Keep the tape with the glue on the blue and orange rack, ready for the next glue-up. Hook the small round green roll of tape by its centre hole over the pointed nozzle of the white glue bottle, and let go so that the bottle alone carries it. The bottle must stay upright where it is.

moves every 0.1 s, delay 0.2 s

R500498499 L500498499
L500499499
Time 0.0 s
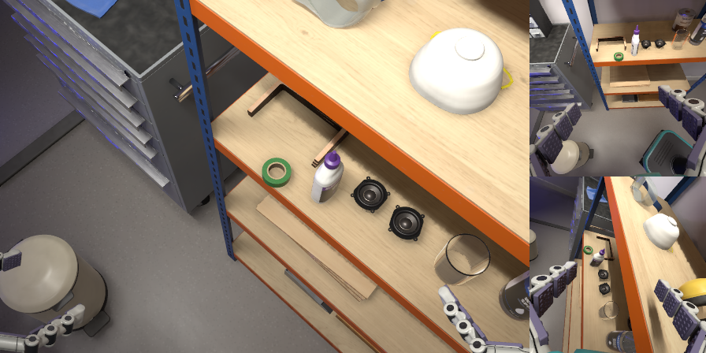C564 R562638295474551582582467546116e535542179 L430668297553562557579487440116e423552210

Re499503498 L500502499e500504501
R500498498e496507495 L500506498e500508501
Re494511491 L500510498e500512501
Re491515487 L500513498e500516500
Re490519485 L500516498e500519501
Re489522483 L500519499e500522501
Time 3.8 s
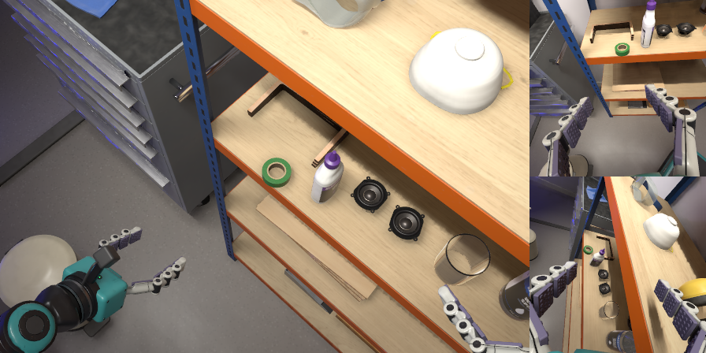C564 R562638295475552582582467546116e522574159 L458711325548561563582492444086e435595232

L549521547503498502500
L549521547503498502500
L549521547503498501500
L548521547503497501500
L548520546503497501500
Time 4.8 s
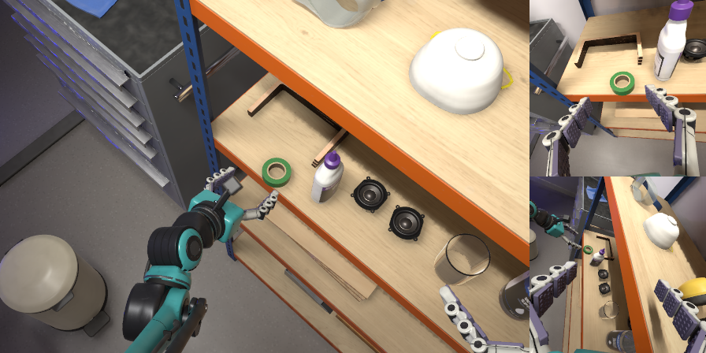C564 R562638295474552582583468546116e521574159 L496729362542559569586499448086e457621251

L511503510
hold
hold
hold
hold
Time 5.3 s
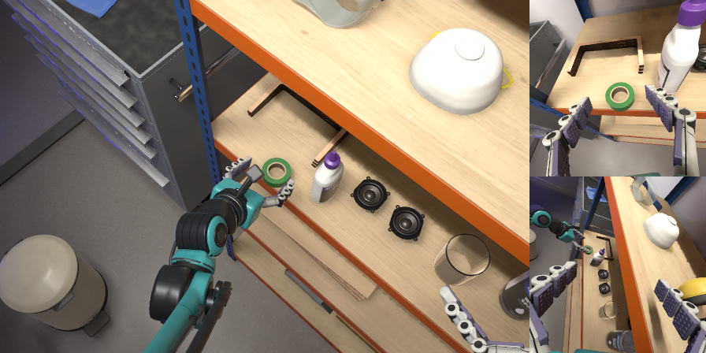C564 R562638295474551582583468546116e521574159 L501732367541559570586500449086e460626252

hold
hold
L498497499
L498496499
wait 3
L501502502
L504508506
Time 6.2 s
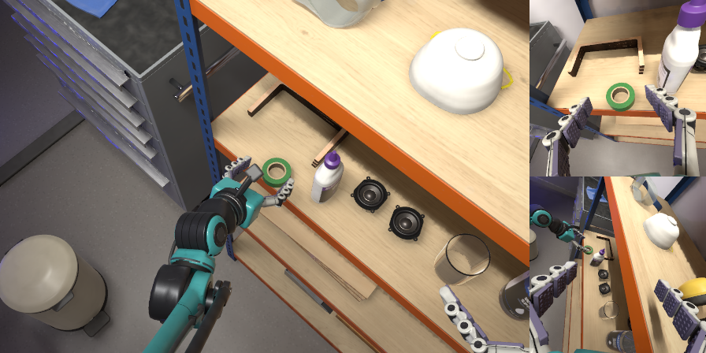C564 R562638295474551582582468546116e521574159 L501731367541559570586500449086e460625252

L508517512
R499498499 L510524517
L510526517
L509524515
L506518510501500499500
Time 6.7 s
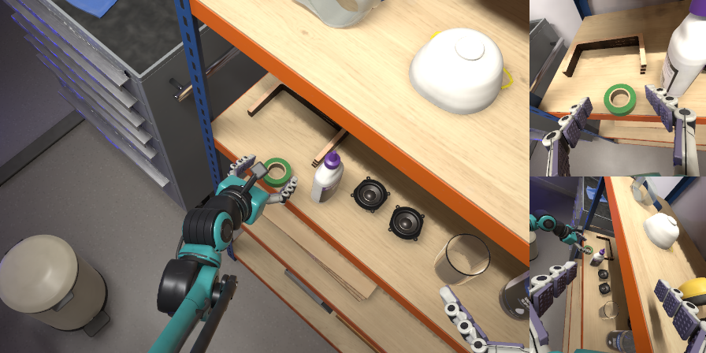C564 R562638295474551582583468546116e521574159 L504738372541559569586500449086e462634255

L503513506
L501507502
L500503500500500500500
hold
hold
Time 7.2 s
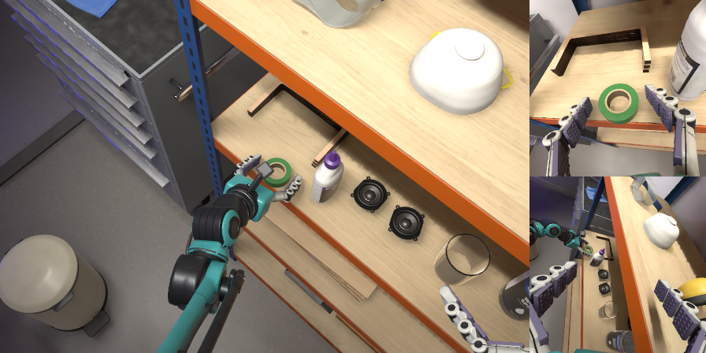C564 R562638295474551582583468546116e521574159 L506744375541558570586500449086e463642257

L499498499
hold
L499498499500500500460
hold
hold
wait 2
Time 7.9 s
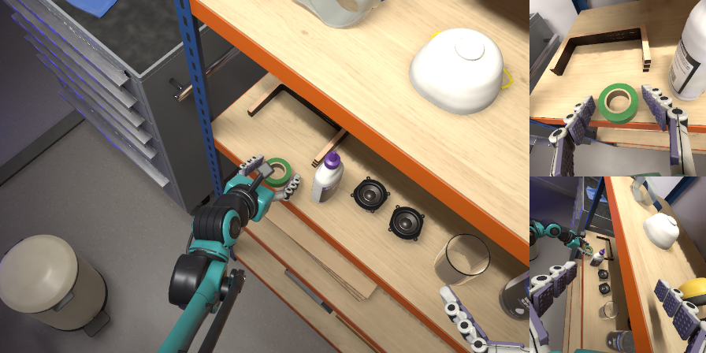C564 R562638295474551582583468546116e521574159 L506744375541559570586500449061e463642257

hold
L499494499
L500488498
L502476497
L504462494
L506450491
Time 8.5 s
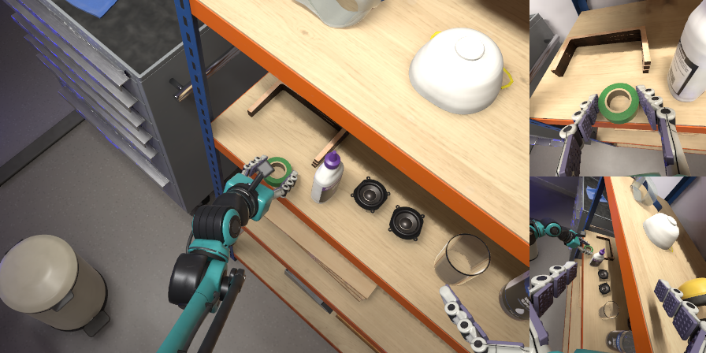C564 R562638295474551582583468546116e521574159 L506742375541559570586500449060e463639256

L507440488
L509436486
L510434485
L514435484501502500500
L519436483
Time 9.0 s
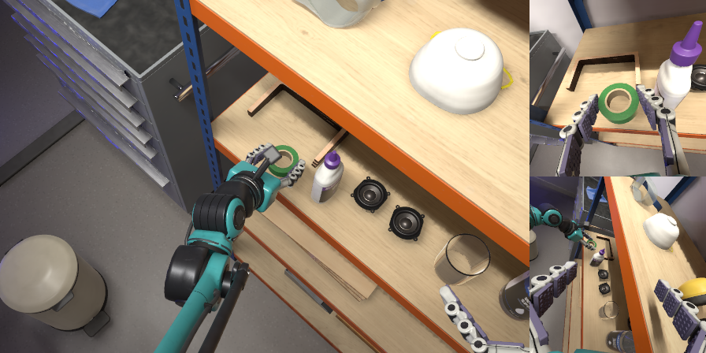C564 R562638295474551582583468546116e521574159 L510720371541559569586500449060e463620249

L526443483500503500500
L534454484500503499500
L538469487
L537483492501503499500
L532492495
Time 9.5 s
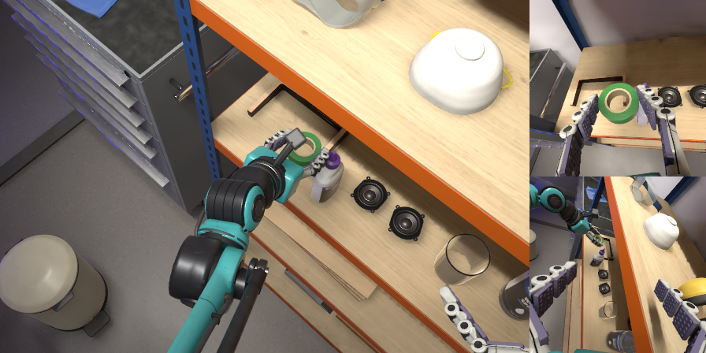C564 R562638295474551582583468546116e521574159 L520699365543559568584500446060e466606239

L524498497
L515499498
hold
hold
hold
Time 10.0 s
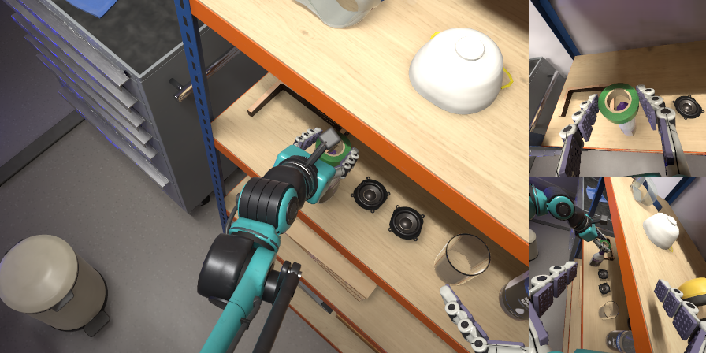C564 R563638295474551582583468546116e521574159 L530698364545559567583500445060e469607238

hold
L500505500
L500511501
L501520502
L501524502
L500525501
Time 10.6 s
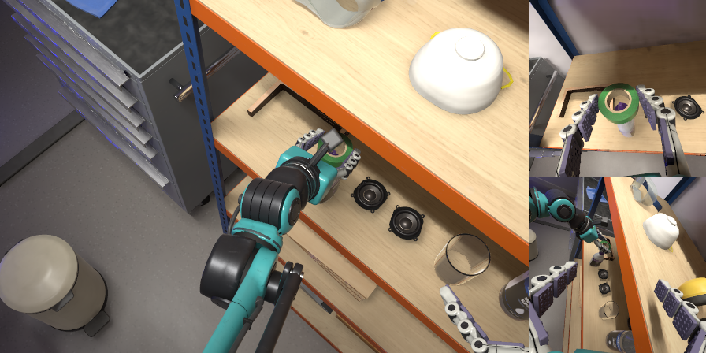C564 R563638295474551582583468546116e521574159 L531700364545559567583500445060e470609240

L500523500
L499519499
L499516499
L499513498
L499511499
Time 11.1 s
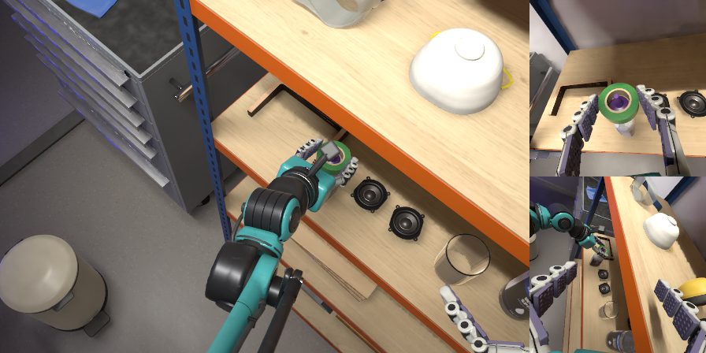C564 R563638295474551582583468546116e521574159 L531710365545558568583500445060e472616244

L499507499
hold
hold
hold
hold
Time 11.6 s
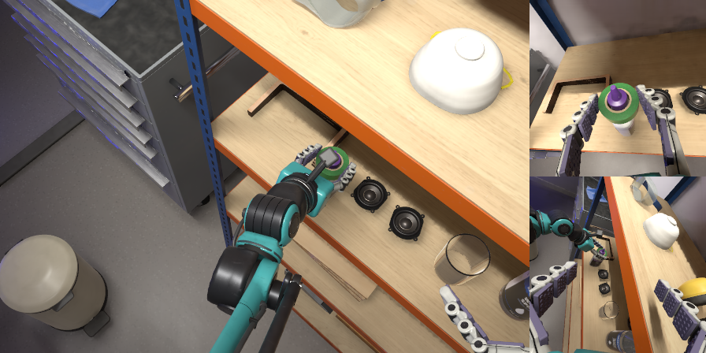C564 R562638295474551582583468546116e521574159 L531714365545559568583500445060e472618245

L499499499500500500540
hold
hold
hold
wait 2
L496496495
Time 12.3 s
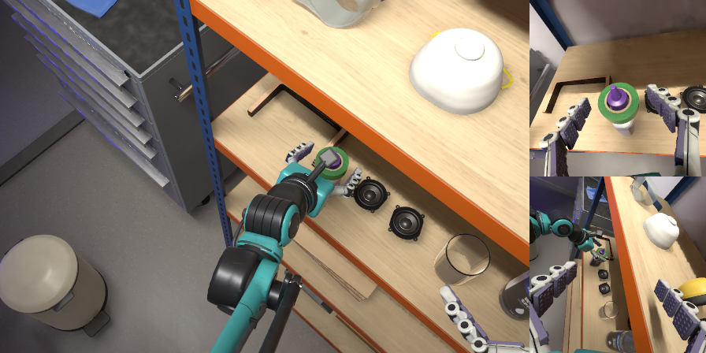C564 R563638295474551582583468546116e521574159 L531715365545559568583500445101e472618245

L492495489
L485491478
L477486465
L470481454
L465477446
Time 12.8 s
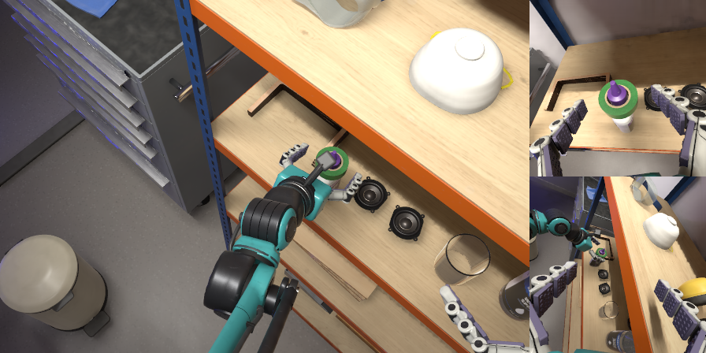C564 R563638295474551582583468546116e521574159 L529713361545558568583500445100e470613242

L464475446
L467476451
L473480460
L480485471
L487490481
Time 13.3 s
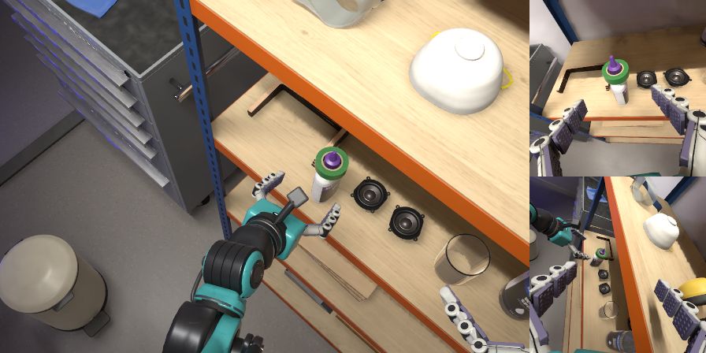C564 R562638295474551582582468546116e522574159 L516705342545558568583500445100e464597231

hold
hold
hold
hold
hold
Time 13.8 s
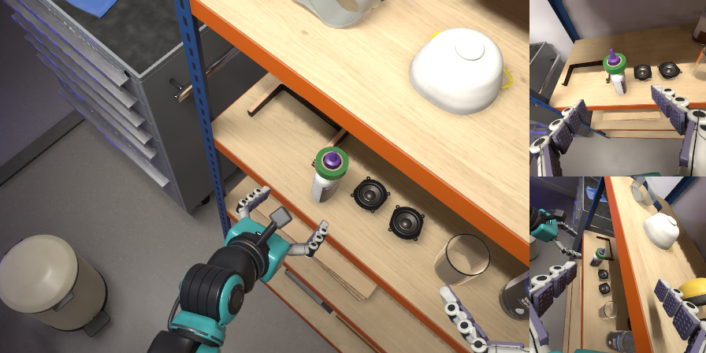C564 R562638295474551582582468546116e522574159 L512702336545559568583500445100e462594228

hold
hold
L499498499
hold
hold
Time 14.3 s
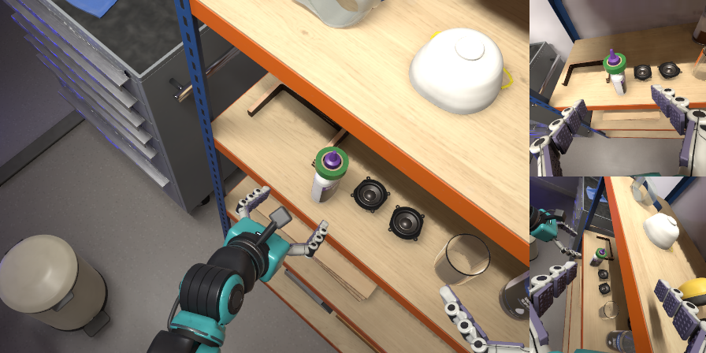C564 R562638295474551582582468546116e522574159 L512702336545559568583500445100e462594228

hold
hold
hold
hold
hold
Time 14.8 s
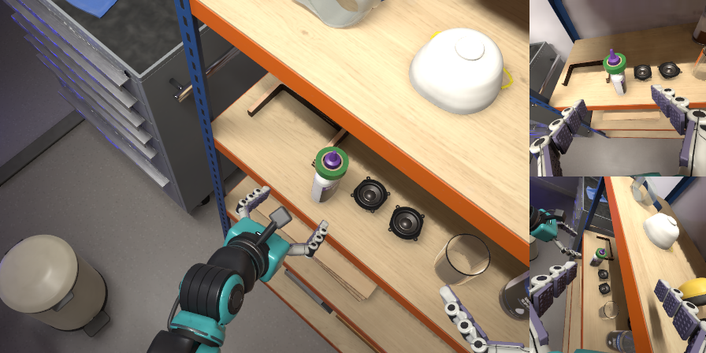C564 R562638295474551582583468546116e522574159 L512702336545559567583500445100e462594228

done
